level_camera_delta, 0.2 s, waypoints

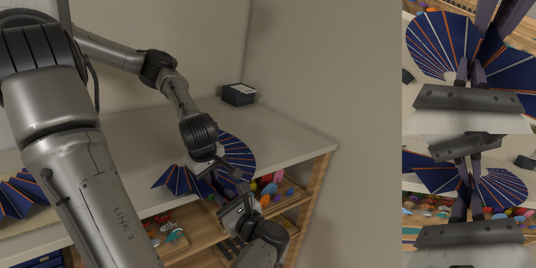R 86 469 573, -52 0 85, 79 -38 48, 13. L 53 444 626, 23 91 35, -76 39 -52, 12. Base. Camera 1315, 3 46 89, 100 -7 0

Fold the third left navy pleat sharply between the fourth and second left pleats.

R497500497500501500495 L498499498499501499495 B500500500
